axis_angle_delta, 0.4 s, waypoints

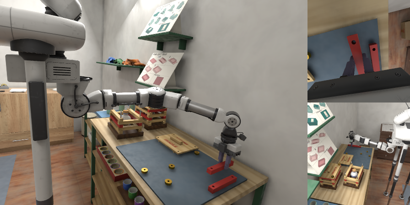R 822 -351 63, 1 0 -100, -1 -100 0, 23. Base. Camera 116 -753 490, 55 80 -21, 83 -55 9

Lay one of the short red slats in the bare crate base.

position: -4.4 13.0 4.5; rotation: 0.09 0.14 -0.99 1.1; gripper: 1.4
base: 0.0 0.0 0.0
